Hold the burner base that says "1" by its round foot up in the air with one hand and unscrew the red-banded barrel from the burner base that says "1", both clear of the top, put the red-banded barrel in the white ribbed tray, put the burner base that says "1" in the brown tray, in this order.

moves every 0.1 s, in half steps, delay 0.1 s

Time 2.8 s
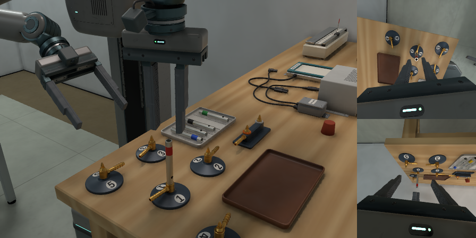C527 R462583415561555443570496571104e344535492 L496573384500600501407500538036e550490449

R532510507488488497500 L500496504500530500500
hold
R505500504
hold
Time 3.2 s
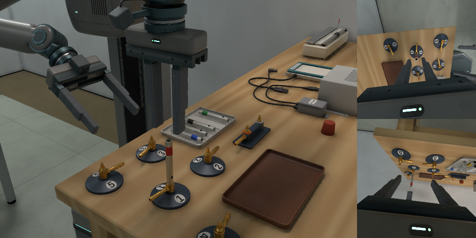C527 R468585416566550444565500576104e347540492 L496573385500600501417500556036e550490449

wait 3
R498496504 L499496506
hold
hold
R498496504
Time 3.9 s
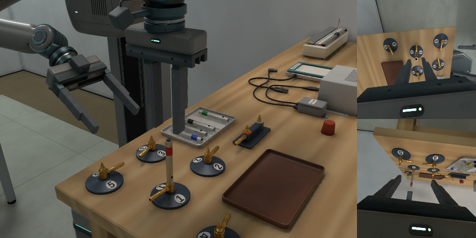C527 R468585416566550444565500576104e347540492 L496573385500600501417500555036e550490449

L498496504
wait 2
L501502503
L501512503
L501528503
